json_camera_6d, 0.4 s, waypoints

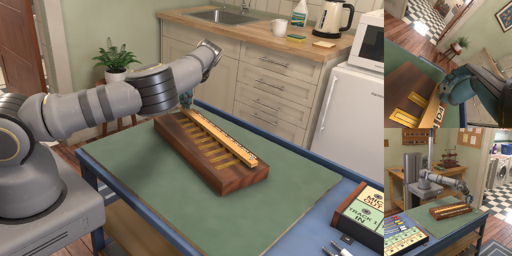R -20 -80 1043, -3 87 48, -42 -45 79, 19, tips 12 22 104, 20 54 105, 5 53 105. Base. Camera 540, 5 -87 -49
{"arm": {"position": [-0.020, -0.080, 1.043], "rotation": [-0.909, 0.173, -0.379, -0.415, -0.453, 0.789], "gripper": 0.019, "thumb": [0.012, 0.022, 0.104], "index": [0.020, 0.054, 0.105], "middle": [0.005, 0.053, 0.105]}, "base": [0.000, 0.000, 0.000]}

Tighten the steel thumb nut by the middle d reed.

{"arm": {"position": [-0.022, -0.077, 1.043], "rotation": [-0.839, -0.299, 0.454, 0.542, -0.388, 0.745], "gripper": 0.003, "thumb": [0.014, 0.037, 0.100], "index": [0.019, 0.047, 0.103], "middle": [0.005, 0.046, 0.102]}, "base": [0.000, 0.000, 0.000]}
